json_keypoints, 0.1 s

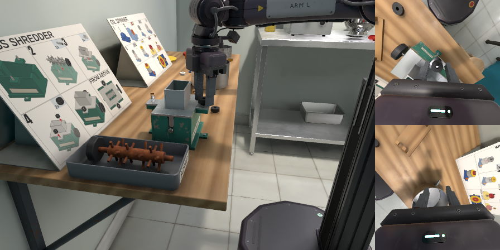R 493 -161 199, 37 6 -93, 90 -28 34, 42. L 381 229 112, 0 -1 -100, -71 70 0, 40. Base. Camera 239 874 351, 25 -87 -43, -96 -28 1
{"right": {"points": [449.3, -167.7, 310.0, 465.2, -152.4, 188.0, 521.2, -169.7, 209.1]}, "left": {"points": [381.2, 229.6, 232.2, 359.2, 249.8, 112.1, 402.2, 207.8, 112.2]}, "base": [0.0, 0.0, 0.000]}

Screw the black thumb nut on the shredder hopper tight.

{"right": {"points": [449.3, -167.6, 309.8, 465.1, -152.2, 187.8, 521.2, -169.5, 208.9]}, "left": {"points": [381.5, 229.4, 232.2, 352.9, 238.2, 112.2, 409.8, 218.7, 112.2]}, "base": [0.0, 0.1, 0.000]}
